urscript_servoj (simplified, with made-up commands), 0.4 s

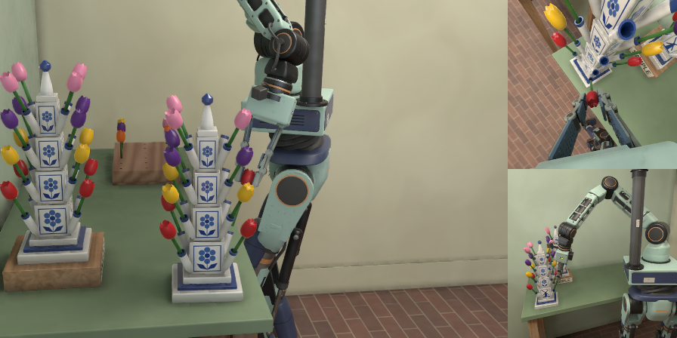R joints -60 46 55 110 -76 54 65, 1 533 213, 23 29 -93, 97 -1 24, 25. Torso joints 425. Base. Camera -264 1878 643, 18 -94 -29, -98 -19 3
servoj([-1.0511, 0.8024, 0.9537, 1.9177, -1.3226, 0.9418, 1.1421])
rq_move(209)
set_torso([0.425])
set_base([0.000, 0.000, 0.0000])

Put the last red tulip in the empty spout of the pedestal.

servoj([-1.0643, 0.8353, 0.9327, 1.9076, -1.3682, 0.9369, 1.1674])
rq_move(255)
